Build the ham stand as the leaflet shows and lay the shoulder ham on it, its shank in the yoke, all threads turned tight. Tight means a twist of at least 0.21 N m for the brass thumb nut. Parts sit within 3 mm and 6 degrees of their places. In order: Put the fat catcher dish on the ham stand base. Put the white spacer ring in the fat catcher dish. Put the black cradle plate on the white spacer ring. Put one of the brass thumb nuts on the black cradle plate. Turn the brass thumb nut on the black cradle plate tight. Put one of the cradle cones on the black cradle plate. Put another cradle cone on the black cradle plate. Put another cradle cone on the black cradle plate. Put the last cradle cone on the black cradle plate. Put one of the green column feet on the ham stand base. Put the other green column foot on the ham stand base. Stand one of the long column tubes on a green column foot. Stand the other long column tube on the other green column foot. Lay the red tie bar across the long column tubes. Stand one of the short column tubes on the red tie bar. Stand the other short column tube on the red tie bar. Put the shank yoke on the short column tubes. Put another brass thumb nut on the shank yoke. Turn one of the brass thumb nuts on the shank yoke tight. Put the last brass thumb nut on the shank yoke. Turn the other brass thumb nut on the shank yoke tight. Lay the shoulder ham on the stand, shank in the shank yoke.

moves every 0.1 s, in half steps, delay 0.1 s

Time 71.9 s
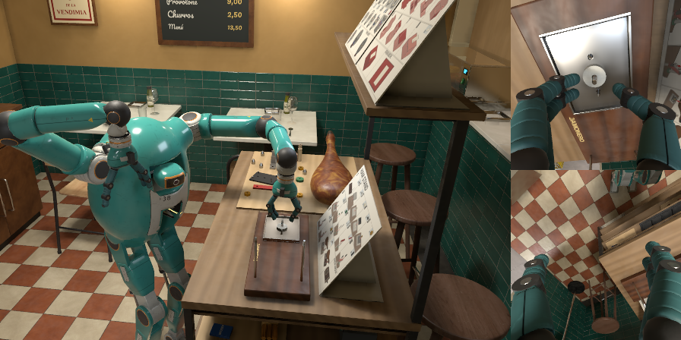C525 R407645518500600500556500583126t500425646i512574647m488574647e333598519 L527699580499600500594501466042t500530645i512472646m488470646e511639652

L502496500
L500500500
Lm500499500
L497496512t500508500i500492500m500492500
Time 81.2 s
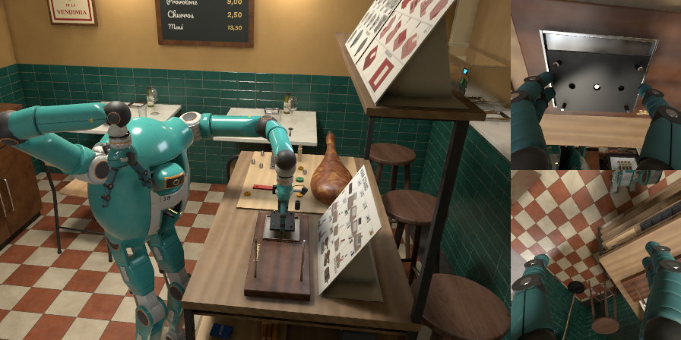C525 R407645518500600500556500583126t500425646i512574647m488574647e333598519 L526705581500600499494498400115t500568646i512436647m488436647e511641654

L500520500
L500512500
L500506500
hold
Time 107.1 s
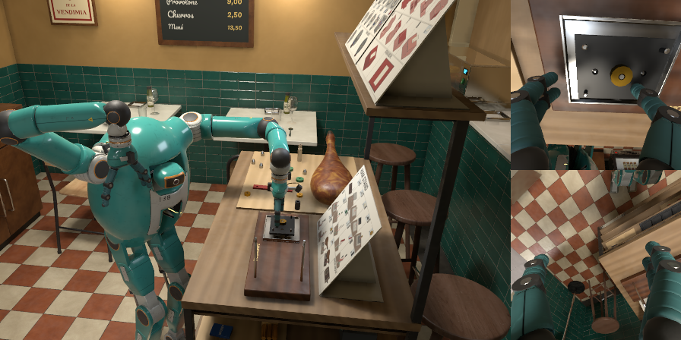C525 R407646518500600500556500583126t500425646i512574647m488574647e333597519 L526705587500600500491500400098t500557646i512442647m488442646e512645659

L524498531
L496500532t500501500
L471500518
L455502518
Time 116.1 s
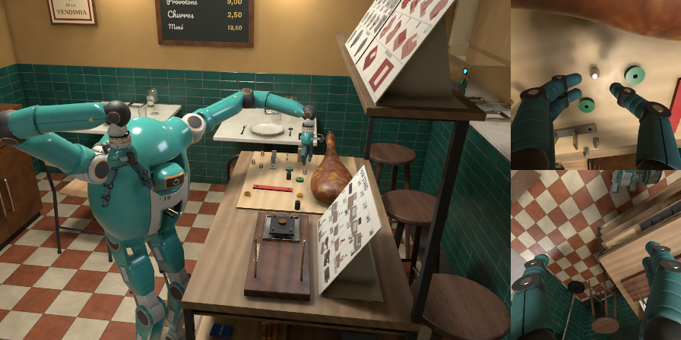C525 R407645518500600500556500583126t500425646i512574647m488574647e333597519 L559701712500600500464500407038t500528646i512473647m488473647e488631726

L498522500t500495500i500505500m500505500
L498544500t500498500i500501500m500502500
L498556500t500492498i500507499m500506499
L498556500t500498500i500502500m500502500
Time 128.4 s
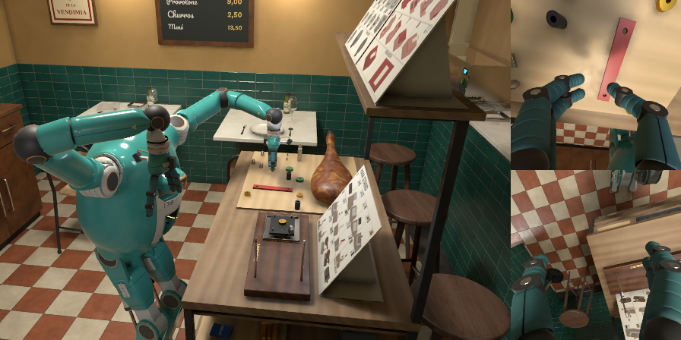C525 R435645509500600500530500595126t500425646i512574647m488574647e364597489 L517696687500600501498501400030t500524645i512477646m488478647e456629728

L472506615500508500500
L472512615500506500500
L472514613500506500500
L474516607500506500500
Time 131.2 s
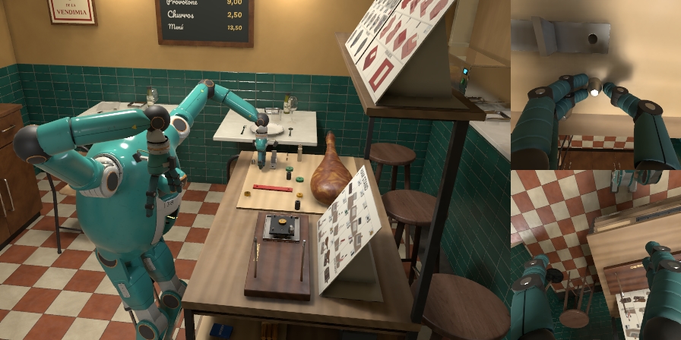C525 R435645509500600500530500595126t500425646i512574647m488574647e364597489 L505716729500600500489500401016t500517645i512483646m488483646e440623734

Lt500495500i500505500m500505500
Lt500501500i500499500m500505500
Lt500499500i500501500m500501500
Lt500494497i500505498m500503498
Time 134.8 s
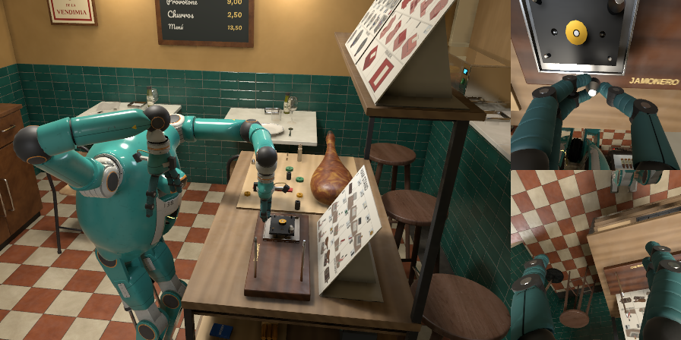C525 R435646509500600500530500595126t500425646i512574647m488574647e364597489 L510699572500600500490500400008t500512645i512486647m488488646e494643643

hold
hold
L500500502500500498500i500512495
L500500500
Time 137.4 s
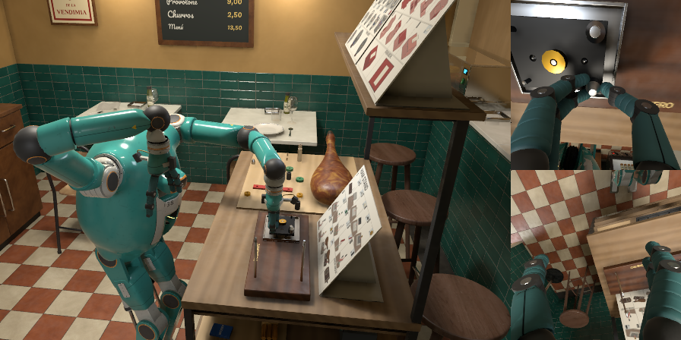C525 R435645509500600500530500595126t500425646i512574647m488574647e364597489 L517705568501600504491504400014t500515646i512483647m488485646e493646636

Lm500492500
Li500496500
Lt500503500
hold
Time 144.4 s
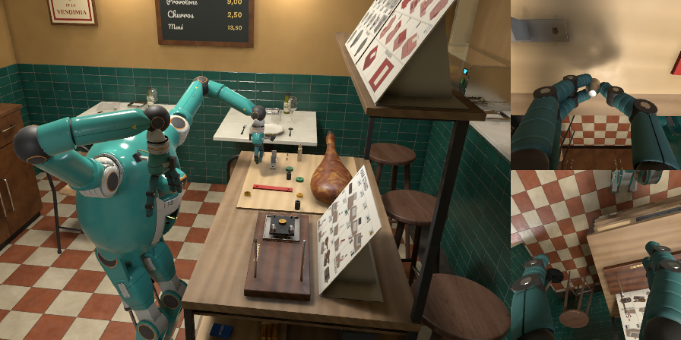C525 R435645509500600500530500595126t500425646i512574647m488574647e364597489 L503703708500600500484500401008t500512645i512487647m488487646e439622733

L525484375500506500500
L527486373500506500500
L527488373500506500500
L527490375498506500500e591534451
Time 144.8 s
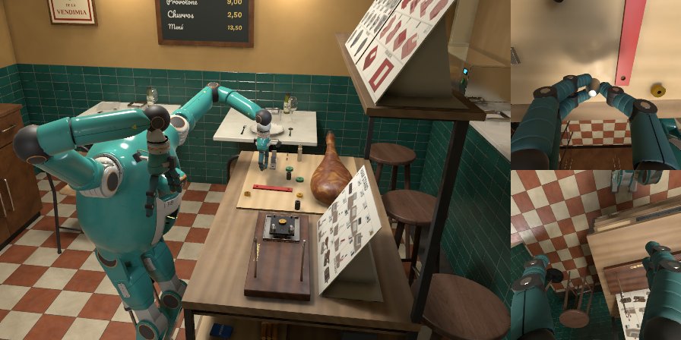C525 R435645509500600500530500595126t500425646i512574647m488574647e364597489 L509699681500600501479501402008t500512645i512487647m488487646e457629728

L527490375498506500500e589524439
L525492375500506500500e588526429
L525494373500506500500e587528419
L525498373500506500500e581526410
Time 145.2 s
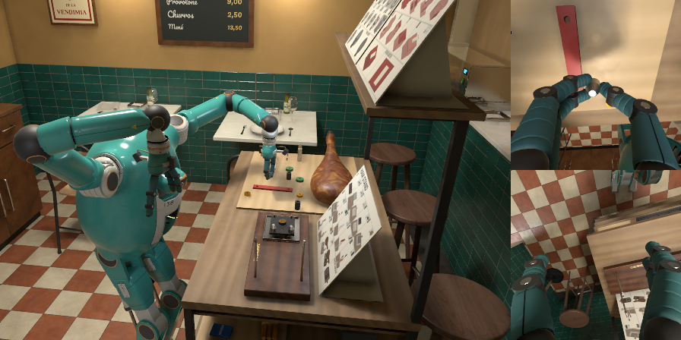C525 R435645509500600500530500595126t500425646i512574647m488574647e364597489 L515698654500600500475500403008t500512645i512487647m488487646e476635713

L525498373500506500500e573522402
L525494373498506498500e562516397
L525498375498506500500e552514391
L525502377500506500500
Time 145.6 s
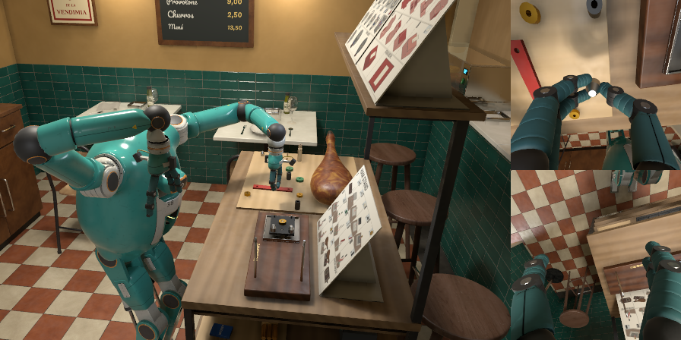C525 R435645509500600500530500595126t500425646i512574647m488574647e364597489 L521697627500600500471500404008t500512645i512487647m488487646e490639690

L525504377500506498500
L525504381500506498500
L521504401
L514508427498504498500
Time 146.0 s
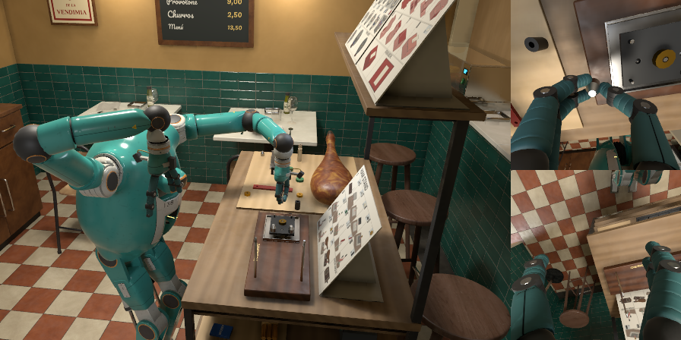C525 R435646509500600500530500595126t500425646i512574647m488574647e364597489 L526698601500600501467501406008t500512645i512487647m488487646e496641666

L508508458
L503504484
L502500496500500500500
L500500500
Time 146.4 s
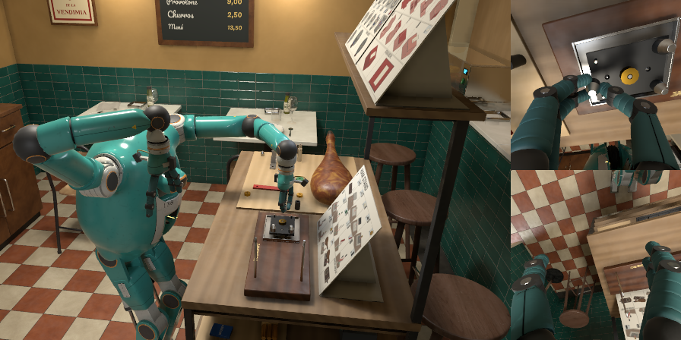C525 R435645509500600500530500595126t500425646i512574647m488574647e364597489 L528699593500600500466500406008t500512645i512487647m488487646e496642660

hold
L508502498500500498500
L523504491502500498500
L529506486504500498500
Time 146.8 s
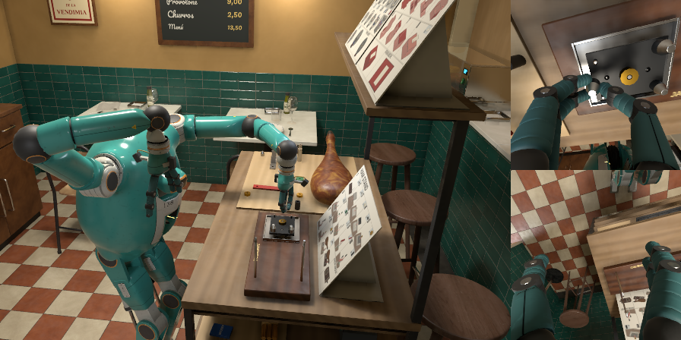C525 R435645509500600500530500595126t500425646i512574647m488574647e364597489 L529699593501600500466501406008t500512645i512487647m488487646e496642658

L529508484504500496500
L523508489
L510508497
L502510500
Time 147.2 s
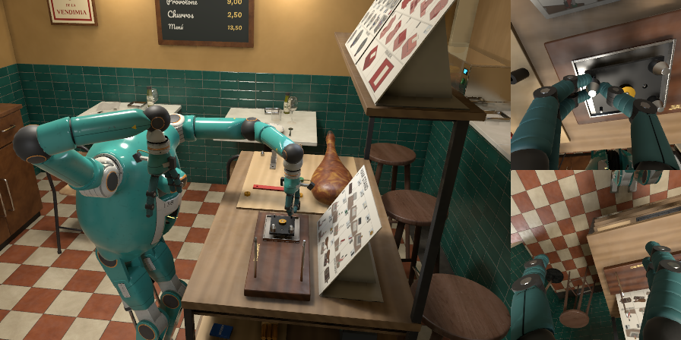C525 R435646509500600500530500595126t500425646i512574647m488574647e364597489 L535701590502600503466503406008t500512645i512487647m488487646e496643652

L500514500
L500516500
L500518500
L500514500t500489495i500512495m500510496
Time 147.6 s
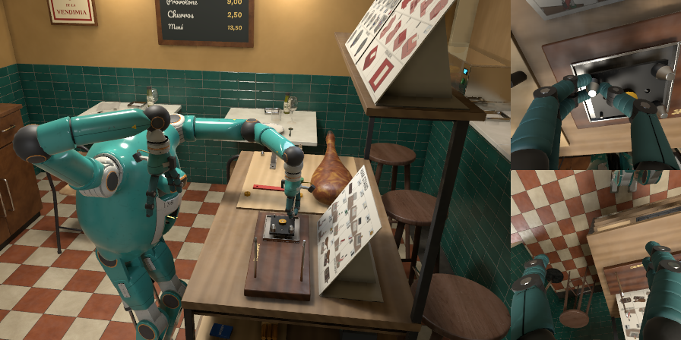C525 R435645509500600500530500595126t500425646i512574647m488574647e364597489 L535704591502600503466503406008t500512645i512487647m488487646e496645652

hold
hold
Lt500492497i500509497m500507498
Lt500497499i500503499m500502499
Lt500501500i500499500m500499500
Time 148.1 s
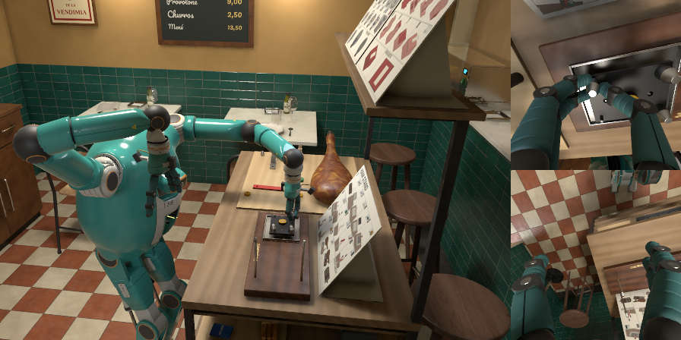C525 R435645509500600500530500595126t500425646i512574647m488574647e364597489 L535705591503600503466503406008t500512645i512487647m488487646e496645652

Lt500502500i500498500m500498500
L500502500502500500500t500503500i500497500m500497500
Lt500504500i500496500m500496500
Lt500511500i500491500m500490500
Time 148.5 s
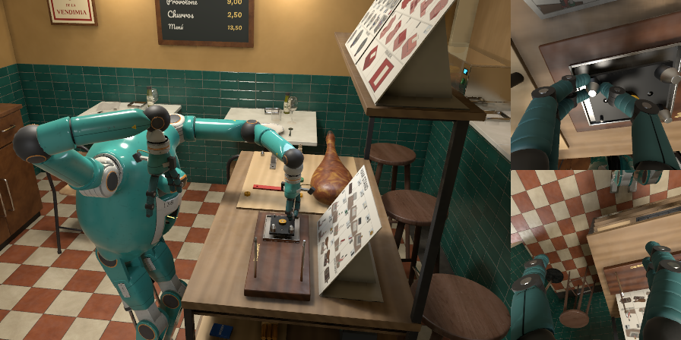C525 R435645509500600500530500595126t500425646i512574647m488574647e364597489 L535705591502600503466504406013t500514645i512484647m488484646e496645652

Lt500513500i500494499m500492500
Lt500513500m500496500
Li500499500
L500496500t500506501
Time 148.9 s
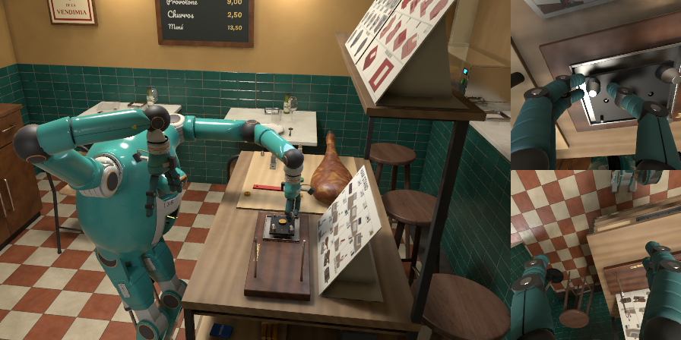C525 R435645509500600500530500595126t500425646i512574647m488574647e364597489 L535705591502600503466504406032t500526645i512478646m488477646e496645652

L500474498t500503501
L498450504t500499501
L494438532500496500500t500495500
L490442568500492500500t500495500
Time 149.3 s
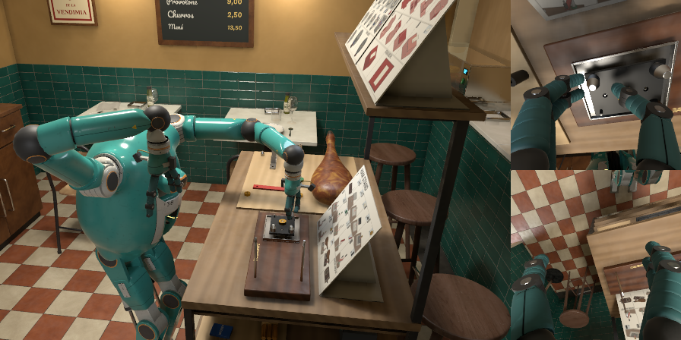C525 R435645509500600500530500595126t500425646i512574647m488574647e364597489 L534698591503600503466504406035t500529646i512477647m488477646e496641655

L489464600498488500500t500496500
L485488619498484502500
L483502627500484502500
L481502627500484502500
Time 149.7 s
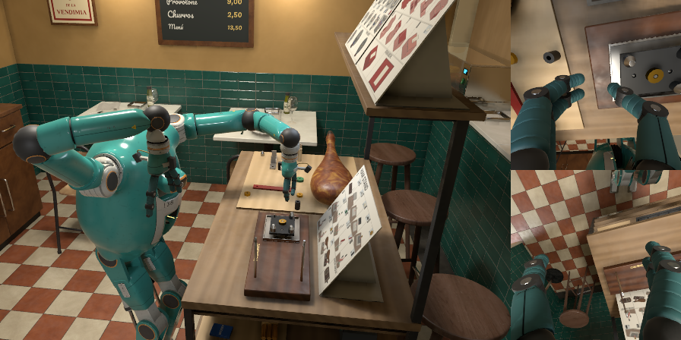C525 R435646509500600500530500595126t500425646i512574647m488574647e364597489 L531692614502600503476503403030t500524646i512477647m488477646e493638680

L481502627500484502500
L483502627500484502500
L485502627498484502500
L485502627498484500500e437480595
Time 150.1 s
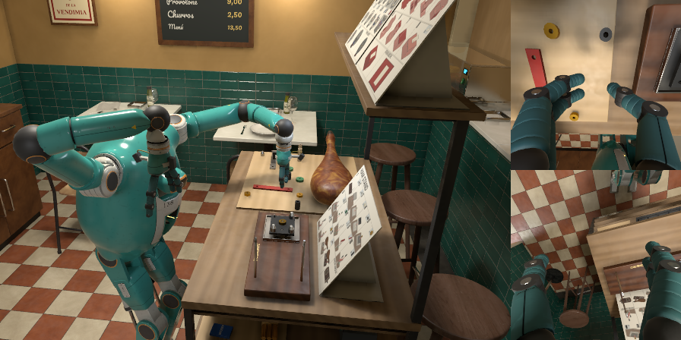C525 R435645509500600501530500595126t500425646i512574647m488574647e364597489 L527692641502600502487502401030t500524646i512477647m488477646e483636704

L483502627500484500500e431476586
L481500627500484502500e428478576
L483502627500486502500e424476568
L483504627500486500500e423476560
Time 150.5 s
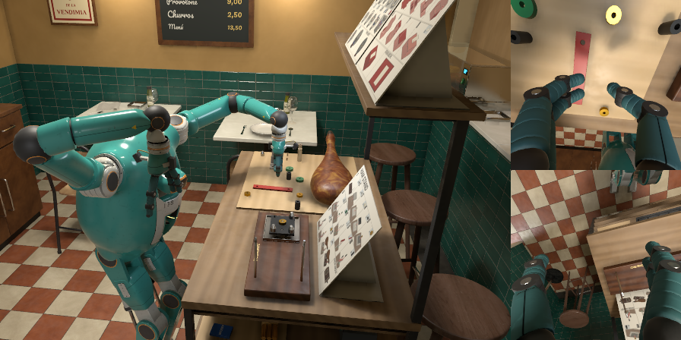C525 R435645509500600500530500595126t500425646i512574647m488574647e363597489 L523692668501600501499501400030t500524646i512477647m488477646e467631721

L483508629500484502500
L483504627500484500500
L483506627500484500500
L483508629500484500500
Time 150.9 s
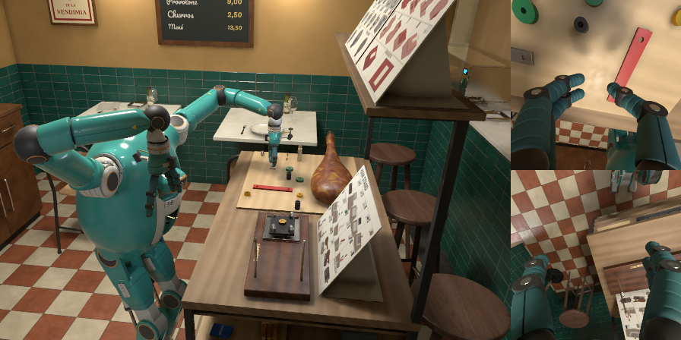C525 R435645509500600500530500595126t500425646i512574647m488574647e364597489 L519694696501600501510501401030t500524646i512477647m488477646e451626730

L483510627500484500500
L483510627500484500500
L483510627500484500500
L483510627500484500500
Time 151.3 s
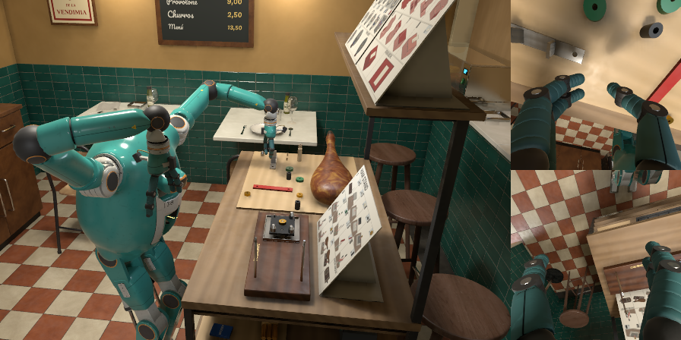C525 R435645509500600500530500595126t500425646i512574647m488574647e364597489 L515696723501600501522500402030t500524646i512477647m488477646e442623733

L483510627500484500500
L481512627500484502500
L483518621500486500500
L486522611500486500500
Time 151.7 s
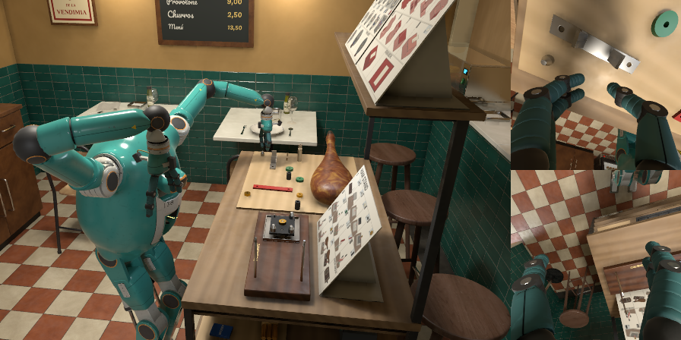C525 R435645509500600500530500595126t500425646i512574647m488574647e364597489 L510698751500600500534500406030t500524646i512477647m488477646e441623734

L487518587502488500500
L491514560502492500500
L496508530
hold
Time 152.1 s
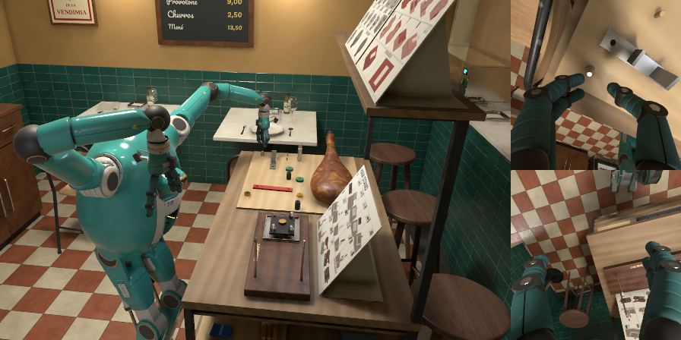C525 R435645509500600500530500595126t500425646i512574647m488574647e364597489 L508701768500600500541500409030t500524646i512477647m488477646e444627733

L500500500
hold
L500502500t500499500i500501500
L498522500m500501500
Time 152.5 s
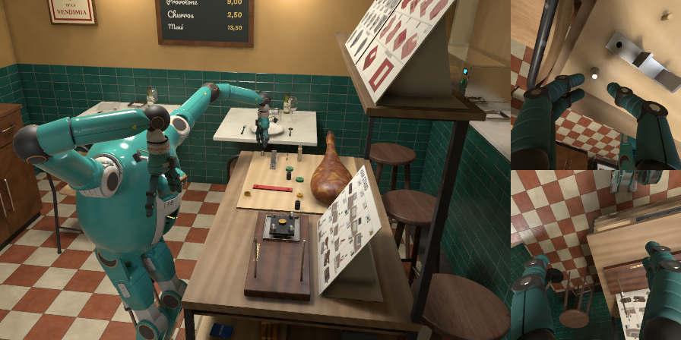C525 R435645509500600500530500595126t500425646i512574647m488574647e364597489 L508702768500600500540500409030t500524646i512477647m488477646e444627733

L498542498
L500552498
L500554500
L500544500
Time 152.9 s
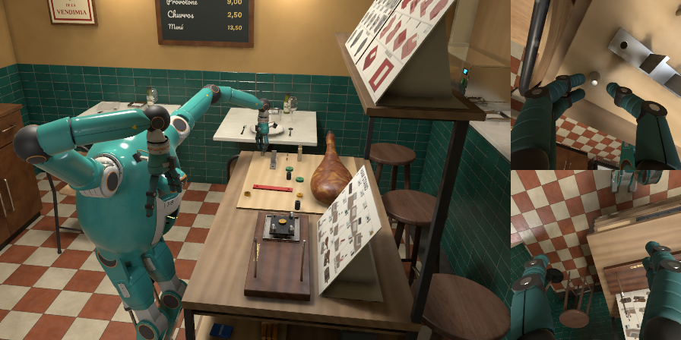C525 R435645509500600500530500595126t500425646i512574647m488574647e364597489 L508712768500600500540500408028t500523646i512478647m488478646e446630733

L498530500
L500514500
L500504500
hold
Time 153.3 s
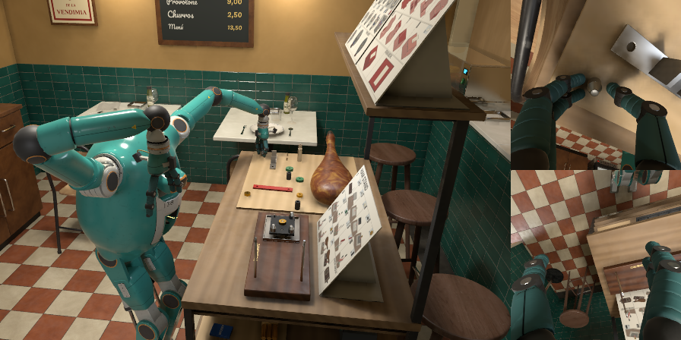C525 R435645509500600500530500595126t500425646i512574647m488574647e364597489 L508716768500600500540500409028t500523646i512478647m488478646e447631733

hold
Lt500496500i500504500m500504500
Lt500495500i500505500
Lt500495500i500505500m500504500
Lt500495500i500505500m500504500
Lt500495500i500505500m500504500
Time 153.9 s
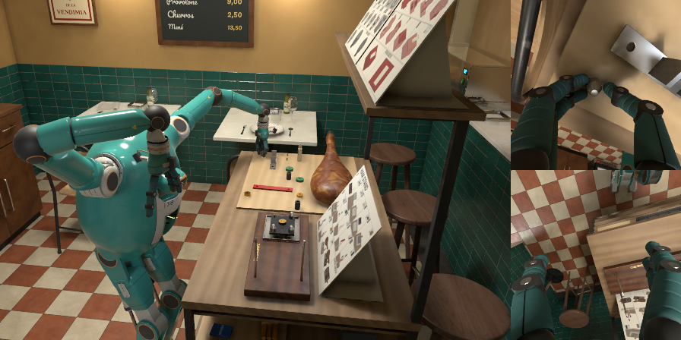C525 R435645509500600500530500595126t500425646i512574647m488574647e364597489 L507716768500600500540500409018t500517646i512483647m488482646e447631733

Lt500495500i500505500m500504500
Lt500499500i500502500m500504500
Li500500499m500504500
Lt500501499m500505500
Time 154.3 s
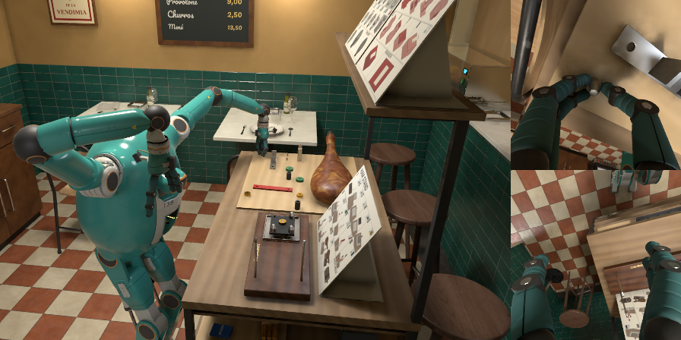C525 R435645509500600500530500595126t500425646i512574647m488574647e364597489 L507716768500600500540500409013t500516646i512485647m488486647e447631733

Lm500505500
Lm500505500
Lm500506500
Lm500506499
